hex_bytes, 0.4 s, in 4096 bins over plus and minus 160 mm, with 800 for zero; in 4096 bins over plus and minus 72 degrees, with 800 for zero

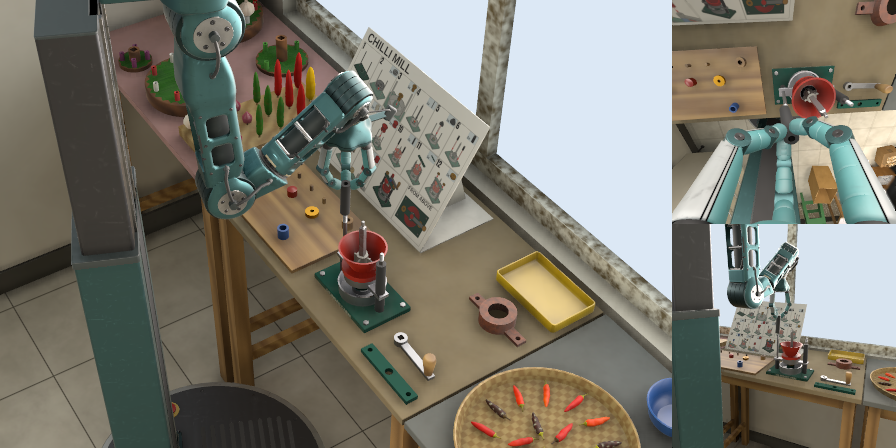R 20 1345 1570, -1 100 -7, 0 -7 -100, 9, tips 0 -5 150, 14 8 151, -15 9 151. Base. Camera 1590, 0 68 73, 100 0 0

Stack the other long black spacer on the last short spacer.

8097F38657AC80A802FFF800800800800800800800800800800800800
